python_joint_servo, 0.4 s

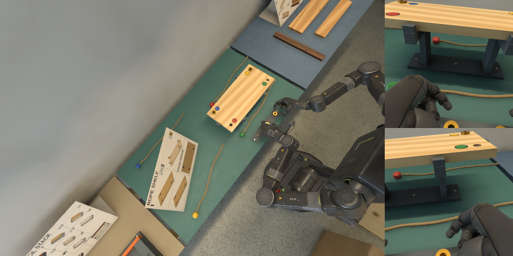R joints 61 49 -85 123 16 -60 125, 465 -86 925, 23 60 -77, 93 -36 0, 24, tips 15 20 124, 15 74 126, 6 43 74, -10 40 66, -22 39 59. L joints 50 34 -73 120 11 -74 119, 461 16 925, 25 -59 -77, -92 -40 0, 25, tips 15 -19 124, 15 -74 126, 6 -44 74, -10 -40 66, -22 -39 59. Torso joints 330. Base. Camera 415 537 2162, 30 -16 -94, -75 -65 -13
right.servo_j([1.068, 0.858, -1.488, 2.138, 0.275, -1.039, 2.174])
right.gripper.move(0.024)
right.move_thumb(0.015, 0.020, 0.124)
right.move_index(0.015, 0.074, 0.126)
right.move_middle(0.006, 0.043, 0.074)
right.move_ring(-0.010, 0.040, 0.066)
right.move_little(-0.022, 0.039, 0.059)
left.servo_j([0.871, 0.594, -1.278, 2.093, 0.188, -1.286, 2.074])
left.gripper.move(0.025)
left.move_thumb(0.015, -0.019, 0.124)
left.move_index(0.015, -0.074, 0.126)
left.move_middle(0.006, -0.044, 0.074)
left.move_ring(-0.010, -0.040, 0.066)
left.move_little(-0.022, -0.039, 0.059)
torso.move(0.330)
base.move(0.000, 0.000, 0.000)

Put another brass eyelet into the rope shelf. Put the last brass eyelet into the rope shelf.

right.servo_j([1.065, 0.858, -1.489, 2.132, 0.273, -1.032, 2.173])
right.move_thumb(0.015, 0.021, 0.124)
right.move_middle(0.006, 0.043, 0.073)
right.move_ring(-0.010, 0.040, 0.065)
right.move_little(-0.021, 0.040, 0.058)
left.servo_j([0.867, 0.594, -1.278, 2.089, 0.184, -1.281, 2.075])
left.gripper.move(0.024)
left.move_thumb(0.014, -0.019, 0.124)
